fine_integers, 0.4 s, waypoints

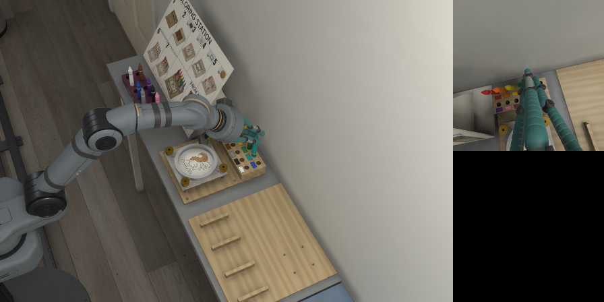R 844 -28 987, 69 2 -72, 38 -86 34, 17. Base. Camera 299 -895 2295, 27 53 -81, 91 -41 4
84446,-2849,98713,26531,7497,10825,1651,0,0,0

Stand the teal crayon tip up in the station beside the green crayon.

84461,-2863,97749,26525,7501,10819,1081,1,3,0
